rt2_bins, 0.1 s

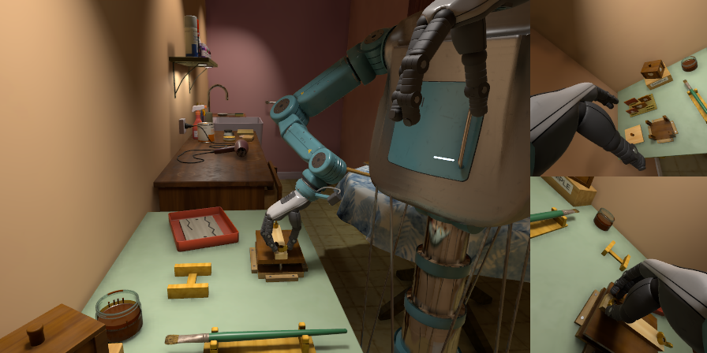R 370 -178 888, 0 0 -100, 89 -45 0, 21, tips 14 28 125, 24 64 125, 7 65 126. L 444 247 1254, 0 0 -100, -100 0 0, 96, tips 15 12 123, 21 -106 124, 4 -106 125. Base. Camera 766 469 1279, -46 -85 -28, -88 47 1

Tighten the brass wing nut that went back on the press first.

0 128 127 128 127 128 99 210 128 128 128 128 128 128 128 128 128 128 128 128 128 128 128 0 128 128 128 128 128 128 128 128 128 128 128 128
